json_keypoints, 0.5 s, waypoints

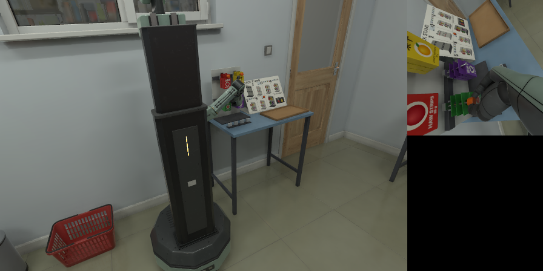R 301 -517 188, 91 22 -35, -7 -74 -67, 6, tips 18 38 148, 21 73 150, 9 54 76, -14 52 67. Base. Camera -1048 239 622, 85 -32 -43, -39 -92 -8
{"arm": {"points": [191.7, -543.2, 229.5, 302.1, -506.8, 196.8, 300.2, -526.3, 179.2], "thumb": [18.2, 38.0, 148.3], "index": [21.4, 73.0, 149.9], "middle": [8.6, 53.8, 76.2], "ring": [-13.6, 51.7, 67.3]}, "base": [0.0, 0.0, 0.000]}

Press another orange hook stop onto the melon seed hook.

{"arm": {"points": [188.6, -543.3, 230.4, 299.1, -505.9, 198.7, 296.9, -527.6, 179.2], "thumb": [18.6, 36.1, 148.3], "index": [21.7, 75.1, 150.3], "middle": [8.7, 53.8, 75.1], "ring": [-13.6, 51.1, 67.6]}, "base": [-0.1, 0.0, -0.001]}
